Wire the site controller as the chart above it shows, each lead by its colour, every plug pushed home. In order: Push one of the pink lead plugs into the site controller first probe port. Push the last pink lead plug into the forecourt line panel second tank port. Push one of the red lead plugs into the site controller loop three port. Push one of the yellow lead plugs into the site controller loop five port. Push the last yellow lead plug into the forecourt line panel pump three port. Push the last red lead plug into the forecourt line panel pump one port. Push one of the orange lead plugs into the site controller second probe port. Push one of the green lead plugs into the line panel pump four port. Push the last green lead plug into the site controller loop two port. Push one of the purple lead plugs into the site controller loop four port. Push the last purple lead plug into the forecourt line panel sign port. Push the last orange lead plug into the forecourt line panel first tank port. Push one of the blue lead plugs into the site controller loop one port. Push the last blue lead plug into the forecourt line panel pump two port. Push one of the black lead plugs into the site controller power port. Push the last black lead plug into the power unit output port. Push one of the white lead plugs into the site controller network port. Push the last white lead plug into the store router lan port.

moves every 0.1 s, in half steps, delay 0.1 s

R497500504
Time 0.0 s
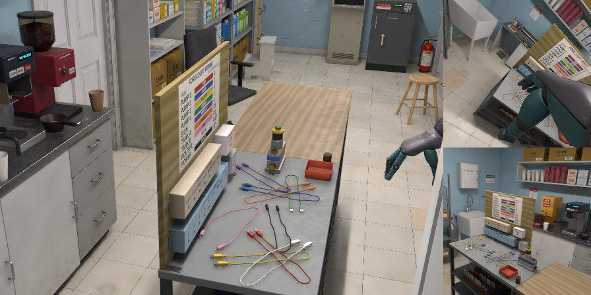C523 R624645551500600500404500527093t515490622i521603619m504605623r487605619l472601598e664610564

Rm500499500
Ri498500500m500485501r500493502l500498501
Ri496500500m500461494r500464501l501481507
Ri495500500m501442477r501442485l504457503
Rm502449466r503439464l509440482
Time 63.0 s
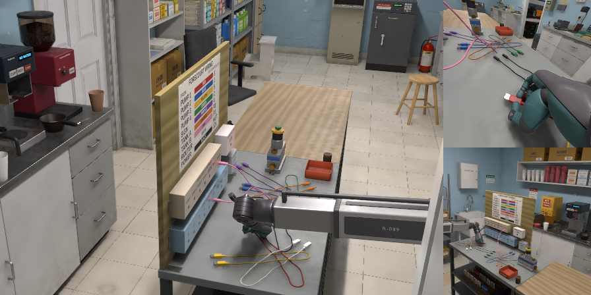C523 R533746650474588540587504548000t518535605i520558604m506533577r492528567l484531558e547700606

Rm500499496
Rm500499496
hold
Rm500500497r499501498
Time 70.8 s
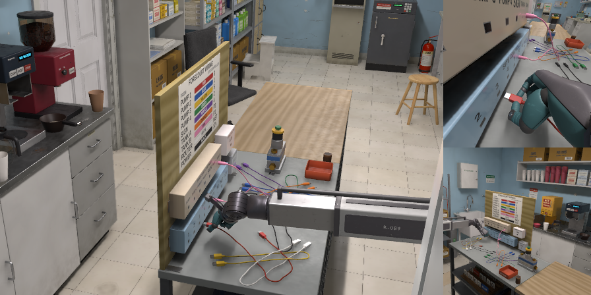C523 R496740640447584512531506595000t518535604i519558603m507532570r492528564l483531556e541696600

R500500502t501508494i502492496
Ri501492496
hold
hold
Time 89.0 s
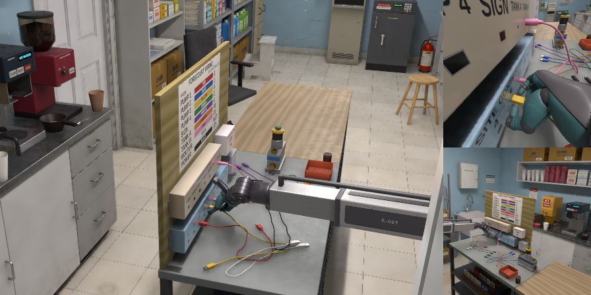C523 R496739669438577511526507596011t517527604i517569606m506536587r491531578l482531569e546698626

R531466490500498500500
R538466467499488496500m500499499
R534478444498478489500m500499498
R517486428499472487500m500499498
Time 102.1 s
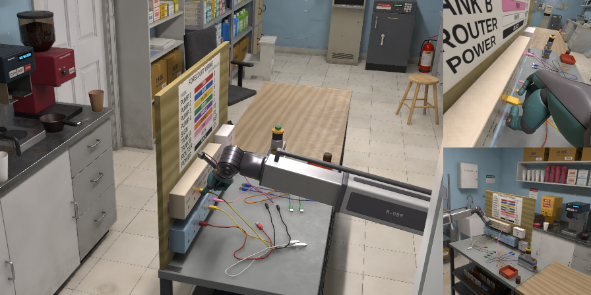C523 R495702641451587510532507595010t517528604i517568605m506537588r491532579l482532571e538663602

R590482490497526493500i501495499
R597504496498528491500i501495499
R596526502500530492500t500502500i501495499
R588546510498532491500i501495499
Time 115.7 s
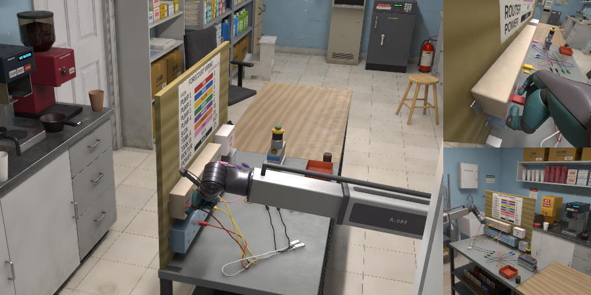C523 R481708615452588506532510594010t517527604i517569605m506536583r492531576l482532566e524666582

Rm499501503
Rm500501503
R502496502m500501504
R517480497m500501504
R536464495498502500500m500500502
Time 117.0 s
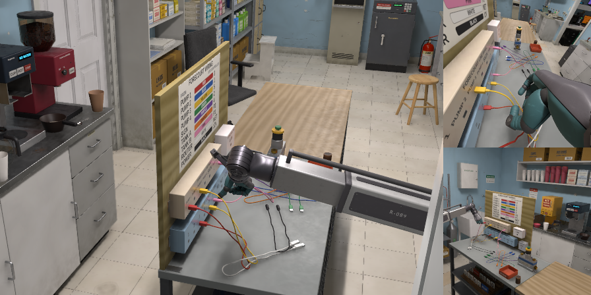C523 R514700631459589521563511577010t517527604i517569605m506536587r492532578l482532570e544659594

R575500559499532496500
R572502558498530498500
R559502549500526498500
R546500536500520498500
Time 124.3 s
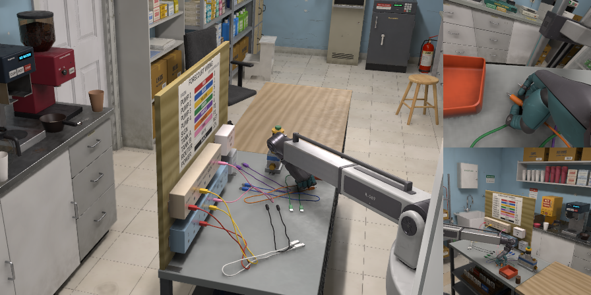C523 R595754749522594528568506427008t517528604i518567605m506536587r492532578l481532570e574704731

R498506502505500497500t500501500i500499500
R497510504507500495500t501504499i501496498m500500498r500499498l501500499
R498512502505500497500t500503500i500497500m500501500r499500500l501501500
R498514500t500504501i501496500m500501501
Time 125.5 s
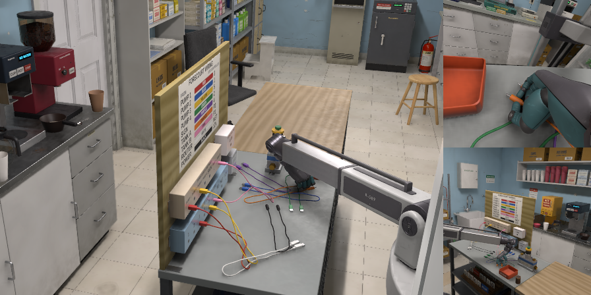C523 R595754749524592529568506427000t518536603i520557603m506534584r492531577l482532569e572705731

R498504500t503518489i503484489m501498496r500499496l502499496
R500494500t503518489m501499496r500499496l501500496
R510486502m500499496r500499496l501499496
R519480506t502514491i502488493m500499496r500499496l501499496
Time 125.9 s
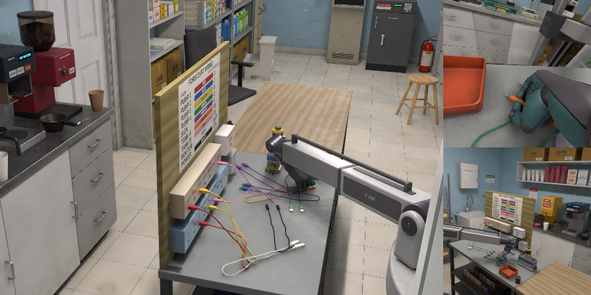C523 R595754749524592530568507427000t517537604i519556603m507532578r492530572l483531563e574704730

R527474508t502509494i502492496m500499496r500499496l501500496
R527468508t502508495i501493496r500499496l500500497
R519460506502500498500m500500497r500499496l500500498
R507458504m500501498r500500496l500500498
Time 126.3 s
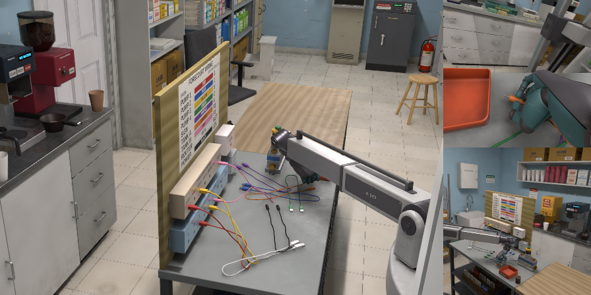C523 R601747751524592531568507427000t518537604i520557603m507530574r492529568l484530558e579698731

R502474500
hold
Rt501508494m500501498r500500497
hold
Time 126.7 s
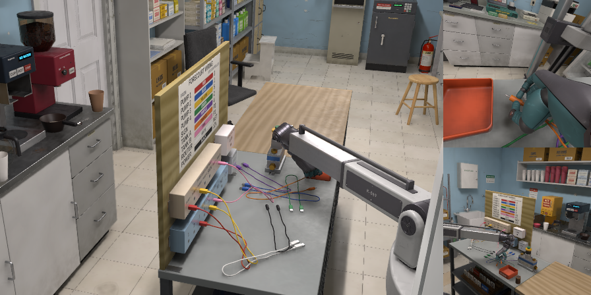C523 R602743751524592532568508427000t518537604i519557603m507531572r492529566l483531556e579695731

hold
hold
R504512491
R510526484498500500500
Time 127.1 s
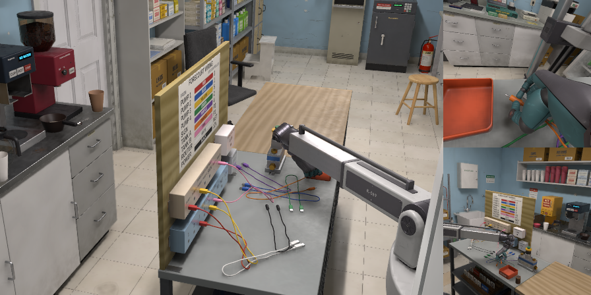C523 R602743751524592532568508427000t518537604i519557603m507532570r492528564l483531556e579696730

R512530480
R512530482
R512526484
R506522489
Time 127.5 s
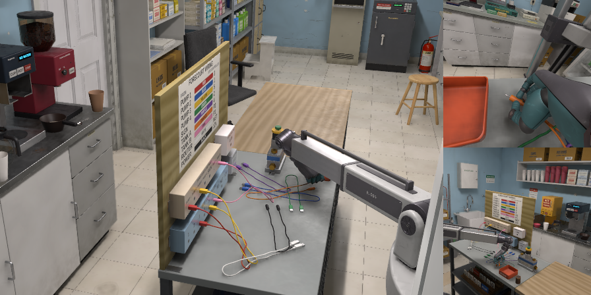C523 R605750747524592531568507427000t518537604i519557603m507532570r492528564l483531556e582702727

R501518494
R500512498t500507496i501495497
R500508500t500502498i500498499r500500499
R498504500t500499500i500501500r500500501
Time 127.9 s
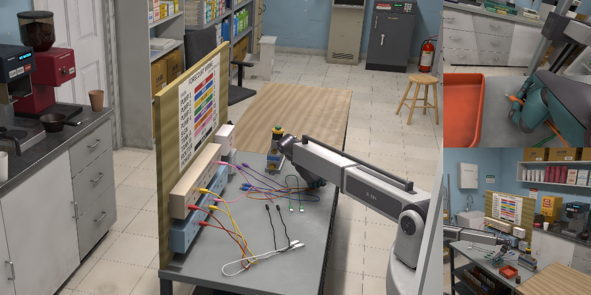C523 R606753746524592531568507427000t518537604i519557603m507532570r492528564l483531556e583705726

R498502500r499500500
Rt500498500i500501500r500500499
Ri500501500r500500499
Rt500496500i499503501
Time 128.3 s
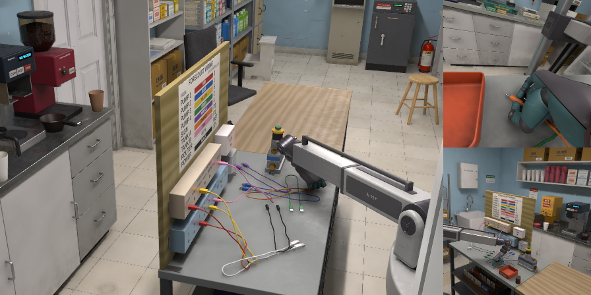C523 R605754746524592531568507427000t518535604i519558603m507532570r492528565l483531556e583705726

Rt500493501i499508502m500500503r500500503l500500502
Rt500494500m500501507r500500505l499500508
Rt499498500m500500509r499502508l499500507
Rt499500499i500501500m499502511r499502507l499501510
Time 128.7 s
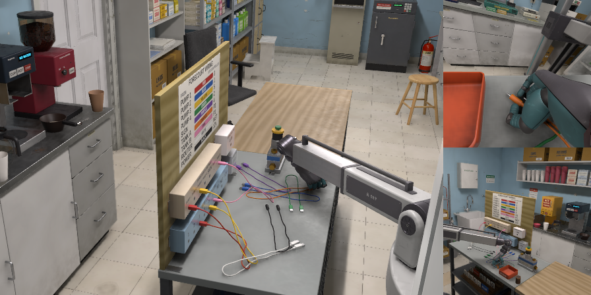C523 R606754746524592531568507427006t519529605i518566605m507532575r492528569l483530561e583705726

R498500500m499503509r500501503
Rm499504507r500501503l500502505
Rm500501502r500501503l501501502
Rm500501502l500501502
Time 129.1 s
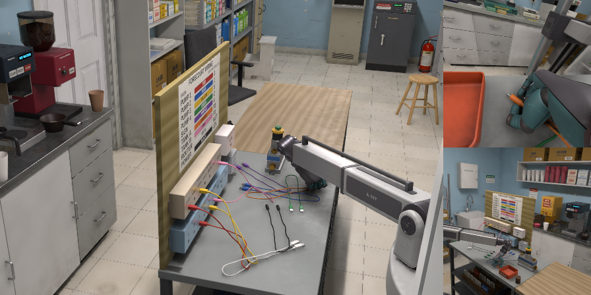C523 R605754746524592531568507427007t518529604i518566605m506536586r492531576l482532568e582705726

Rl500501502
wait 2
R498504500500506500500
R496506499500512500500t500502500i500498500
R496508501500510500500t500505500i500495499
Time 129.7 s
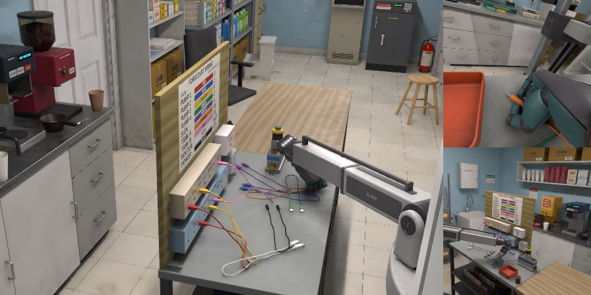C523 R606754746525592530565507425007t518529604i518566605m506536587r492531577l482532570e583705728

R498510502
Ri501496499
R496510501t500502500i501496500
Rt500502500
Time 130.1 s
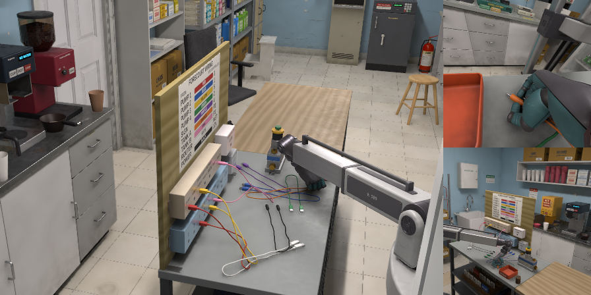C523 R606755746525592529563507423000t518534604i519561604m506536586r492531576l481532570e583705729

Rt500499500i499500500
Rt501505496i501494496m500500499r499500500l501500499
Rt501513492i502488491m500498496r500499496l502499497
Rt502517489i504484488m500498496r500499496l502499496
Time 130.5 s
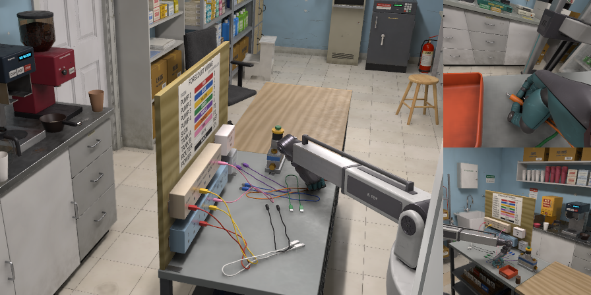C523 R606755746525592529563507423000t518535603i519558603m506536585r491531575l481532569e583705729

R498506502t502515491i502486490m500498496r500499496l502500496
R498498502t502518489i500485490m500499496r500499496l502500496
R500490500t503518489m500499496r500499496l501500496
R514484501t503516490i503487492m500499496r500499496l501500496
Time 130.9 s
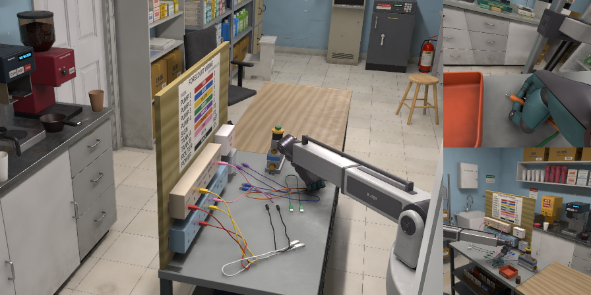C523 R605755746526592529563507423000t517537604i519556602m506533580r492529570l482531563e583705729

R528480504t503511493i502490495m501499496r500499496l501500496
R536474505t502507495i501493497m501499496r500500496l501500496
R538468504m500499496r500500496l501500497
R528462502m500499496l501500498
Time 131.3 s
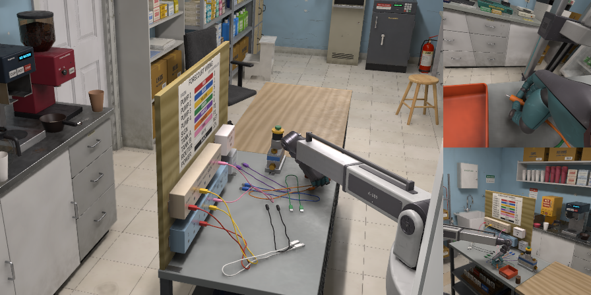C523 R612750747526592529563507423000t518537604i519557603m507532575r492529565l482531558e589700729

R514460501m500500497
R504474501500500498500
Rm500501498
hold
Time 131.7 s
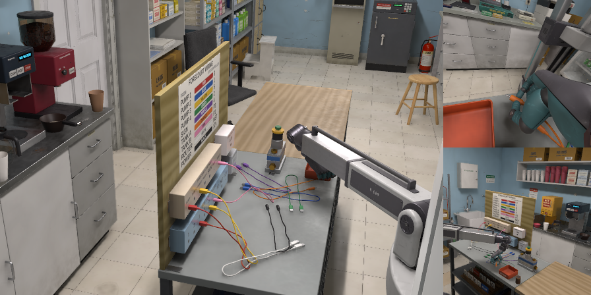C523 R615743748526592529563507423000t518537604i519557604m507532571r492528564l483531557e591695729

hold
hold
R479482485500486498500
R461464471502472498500
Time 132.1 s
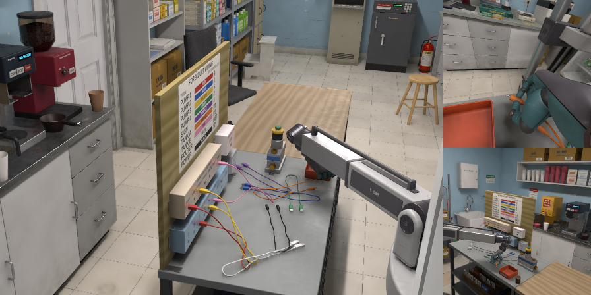C523 R615743747526592530564507424000t518537604i519557604m507533570r492528564l483531557e589694727

R454456464502466498500
R453458461502466498500
R449464459502464498500
R448468456503464496500t500507495
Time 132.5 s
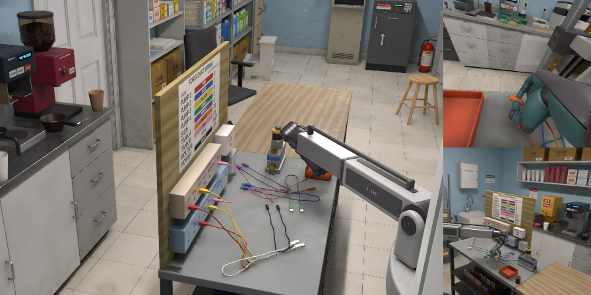C523 R604733740518591537582507443000t518537604i519557604m507533570r492528564l483531557e581687710

R449472452503464496500
R449474452502464498500t500509493i502490494
R449478452502464498500t501508494i502491495
R449482452502464498500t501510493i502490494
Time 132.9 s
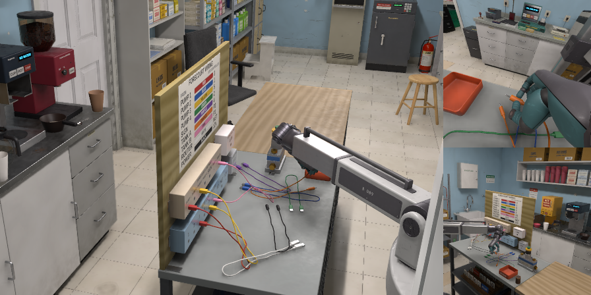C523 R593727730509590543595506468000t518537604i519557604m507533570r492528564l483531557e574682691

R447482450502464500500t501507495i502492496
R447482450502466500500
R449482452502464498500
R449482452502464498500t500508494i500491494
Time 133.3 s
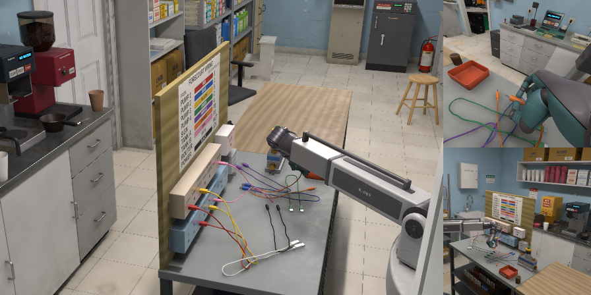C523 R581723719497589545600506495000t518537604i521557604m507533570r492528564l483531557e570680673

R449482452502464500500i500492495
R449484452502464500500t501508495i501493496
R449484452502464500500
R449482452502464500500
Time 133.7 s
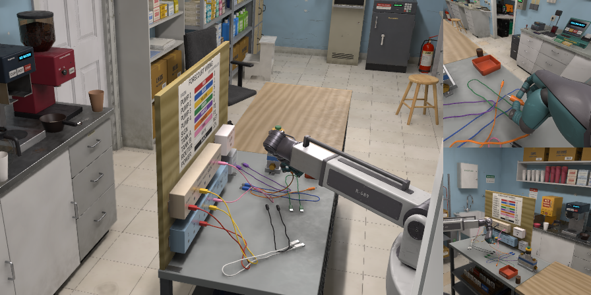C523 R569719708485588544597505523000t518537604i520557603m507533570r492528564l483531557e568677657

R449482452502464502500t501509494i501492496
R448484454502464502500t500508494i500493496
R448484454504464501500t501510493i501491495
R448482454504464501500t501509493i501492495
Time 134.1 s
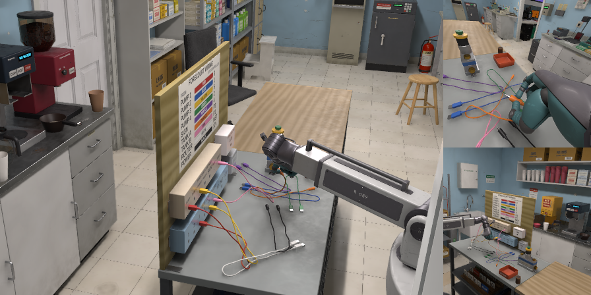C523 R558715697472587540587505549000t518537604i520557604m507533570r492528564l483531557e568674643

R450482455502464502500
R446484456502464502500t501507495i498493496
R443486459502464502500t501507498i500493496
R444486466502466502500t501510496i501491494
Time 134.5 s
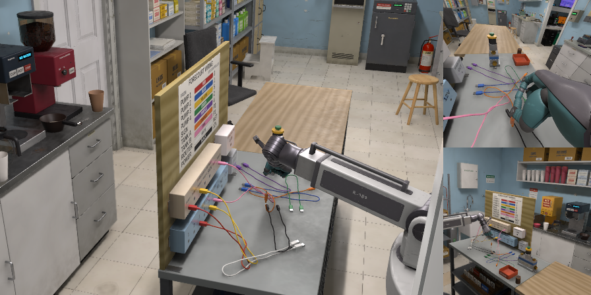C523 R546711687462586533570504571000t518542600i521552601m507533570r492528564l483531557e567672634

R463490480500478502500t501512494i502489492
Rt502514491i503487490
Rt503516490i504486489
R498500502500500500500t503516489
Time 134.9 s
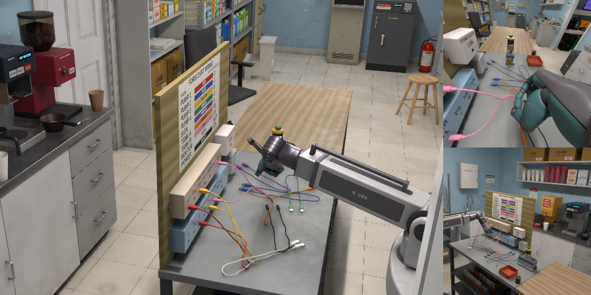C523 R539710683457586527560505580000t517543602i520551601m507533570r492528564l483531557e567671632

R498500502500488500500t503512491i503490491m500500502r499500501l500500502
R497500504498474498500t501504497i501498497m500500503r499500503l501499505
R497500505498466498500t500496501i500506501m499501511r499501508l500501511
R497500505498462498500t500494502i499508502m499502510l500501511
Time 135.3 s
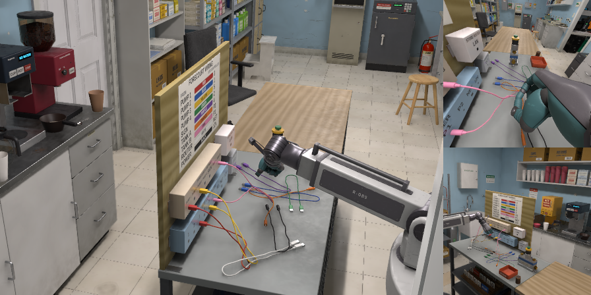C523 R539710683455587521549505587000t517543601i520552601m507532572r492528566l482530560e571671633

R495500505498462498500t500494503m499503509r500501504
R491500504498462500500t500497502m500503508r500501503l500501505
R489498506500464500500m500501505r500501503l501501502
R489498506500464498500t500501500m500501503r500501503l501501502
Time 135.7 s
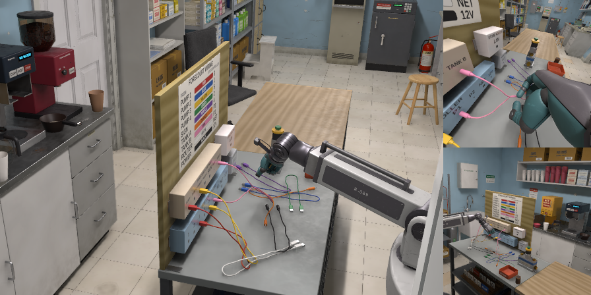C523 R537710684452587506522505597000t517537604i519559603m506536585r492530575l481531569e578670637

R491500504498462498500r500501503l501501502
R495502503498462498500
R504502501500462498500
R513504499500464498500
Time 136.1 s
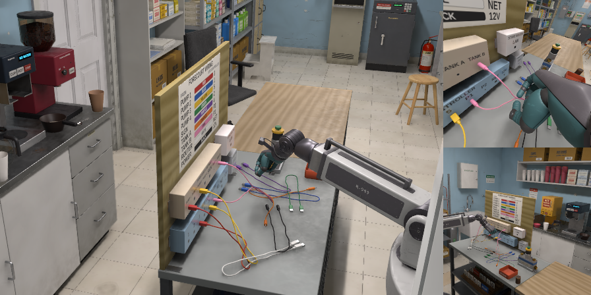C523 R536710684454588492494505600000t517538604i519560603m506536586r492531578l482532571e583670644

R519506498500464498500t500501500
R521506496498462498500
R521506496498462498500
R521508496500462498500
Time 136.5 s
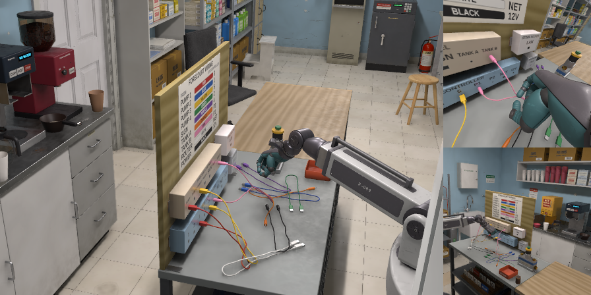C523 R541711682459589480466506594000t517538604i519560603m506536586r492531578l482532571e591670650

R524514495501462496500
R522518494501462496500
R519524496500462498500
R519528498500464498500
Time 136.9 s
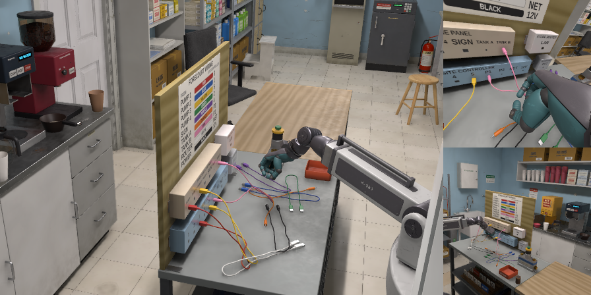C523 R546714681468590470440506580000t517539604i519560603m506536586r492531578l482532571e596673656

R517530497500464498500
R515534495500462498500
R513538497501462496500
R511540496503462496500
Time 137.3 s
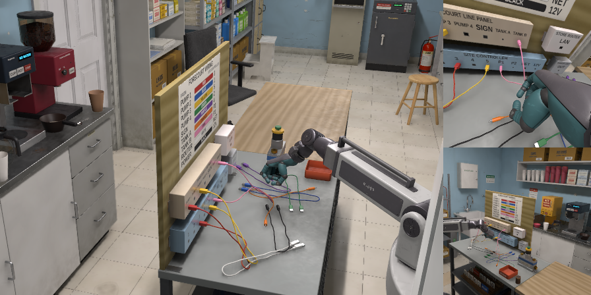C523 R551721679479590463420506560000t517539604i519560603m506536586r492531578l482532571e598679664

R509542496502462498500
R509546498500464498500
R507548497500464498500
R505548495502462498500
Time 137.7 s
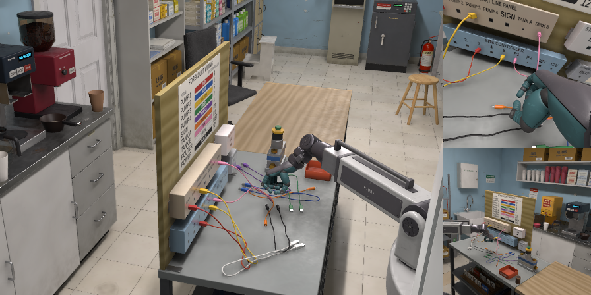C523 R554731679491591460407506535000t517539604i519560603m506536586r492531578l482532571e597686671

R502550492502462498500
R496552491502464498500
R484550488500472498500
R472540486500486498500
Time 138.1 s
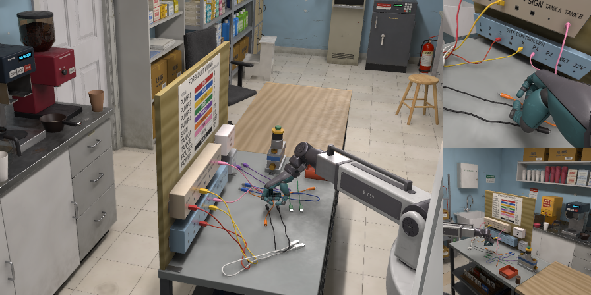C523 R554742677503592461401506508000t517539604i519560603m506536586r492531578l482532571e592695677

R476526489
R487510495
R494504499500500500500
hold
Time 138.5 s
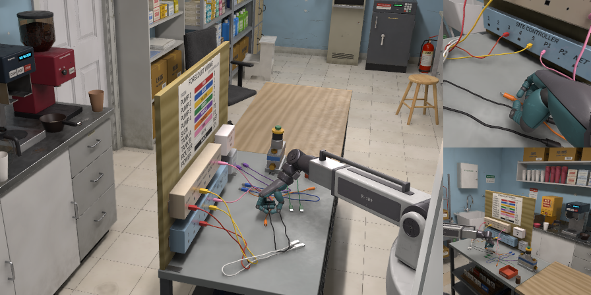C523 R550747675505592461400507504000t517539604i519560603m506536586r492531578l482532571e589698676

hold
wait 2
R500500502
hold
hold
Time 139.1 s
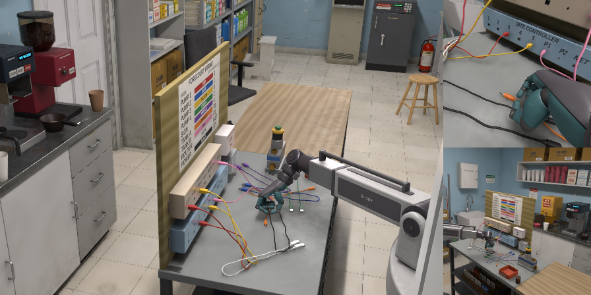C523 R550747675505592461400507504000t517539604i519560603m506536586r492531578l482532571e589698676

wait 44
R485512485500504500500
R472522470500508500500t500496500i499504501
R477518475500508500500t500492500i498507502
R490508490t500490500i498509502
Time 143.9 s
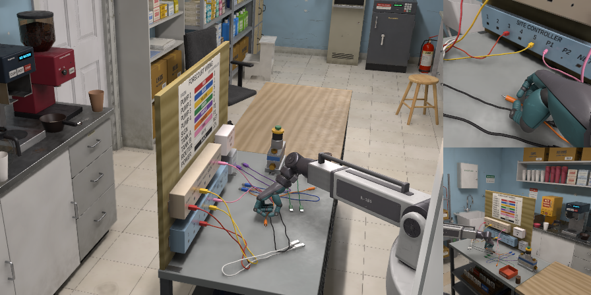C523 R547750671504592460401507508000t517537604i519562604m506536586r492531578l482532571e587701671

Ri499506501
R498502500
R498504500
R498506500
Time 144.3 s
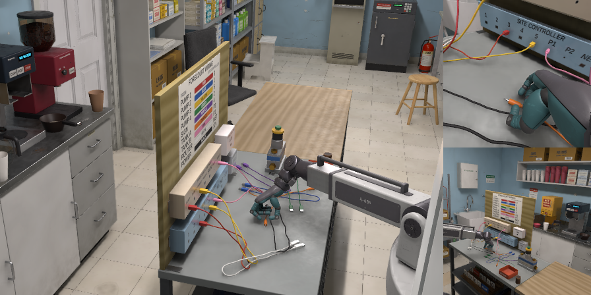C523 R546751670503592461401507509009t517528604i517569605m506536587r492531578l482532571e587701671

R500506500
R500506500
R498510502
R498512502
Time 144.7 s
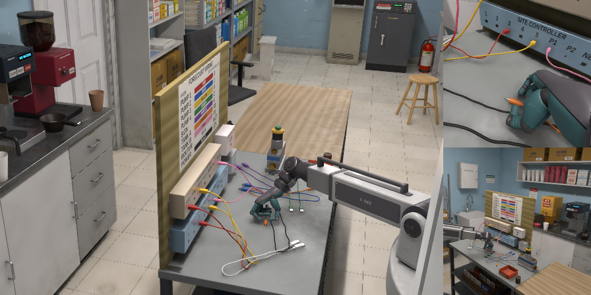C523 R546752670503592461401507509009t517528604i517569605m506536587r492531578l482532571e587703671

R500510500
R500508500
hold
hold
